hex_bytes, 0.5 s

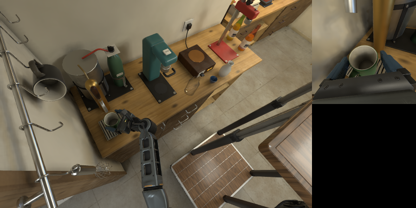R -173 744 250, -82 48 30, 35 0 94, 94. Camera 1749, 7 90 43, 100 -8 0

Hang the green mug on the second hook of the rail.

7FD7FA86580480B80500A
